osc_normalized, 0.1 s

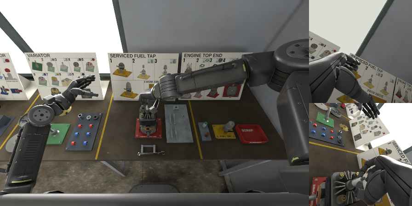R 456 32 214, 0 0 -100, 64 76 0, 0, tips 13 30 90, 18 48 92, 5 37 60, -8 34 54, -18 33 48. L 504 256 298, 38 -90 -22, -92 -35 -17, 81, tips 13 10 103, 18 -89 104, 3 -89 105, -11 -90 102, -24 -88 86. Base. Head 0 53. Camera 128 1 673, 60 0 -80, 0 -100 0

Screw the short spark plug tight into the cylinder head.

[0.000, 0.000, 0.000, 0.000, 0.000, 0.000, 1.00, -0.002, -0.027, 0.009, -0.007, 0.027, 0.013, 0.000, 0.000, 0.000, 0.000, 0.000, 0.000, 0.000, 0.000, 0.000, 0.000, 0.000, 0.000, 0.000, 0.000, 0.000, -1.00, 0.000, 0.000, 0.000, 0.000, 0.000, 0.000, 0.000, 0.000, 0.000, 0.000, 0.000, 0.000, 0.000, 0.000, 0.000, 0.000, 0.000, 0.000, 0.000, 0.000]
